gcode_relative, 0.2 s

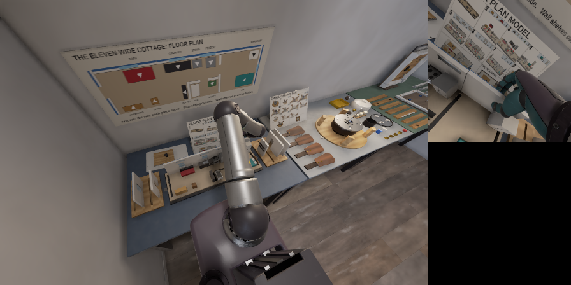R 552 -270 142, -3 8 -100, 99 12 -2, 25, tips 15 26 125, 22 67 125, 5 66 125, -10 40 66, -21 39 60. Base. Camera 14 125 944, 58 -22 -78, -36 -93 0

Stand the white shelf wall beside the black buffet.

G91 G1 X-0.1 Y0.0 Z21.5 A0.0 B0.0 C0.0 S23.1
M100 (thumb) -0.5 1.1 0.0
M100 (middle) 1.0 -0.4 0.0
